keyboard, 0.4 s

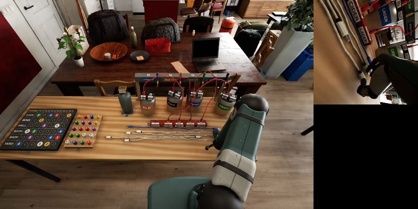R 447 936 472, 46 89 2, 3 -4 100, 12, tips 17 28 106, 17 66 107, 6 43 74. Base. Camera 949, 0 76 65, 100 0 0

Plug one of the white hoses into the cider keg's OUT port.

> f7 s10 e1 x1 thumb 0 -2 1 index 0 1 2 middle 0 0 1
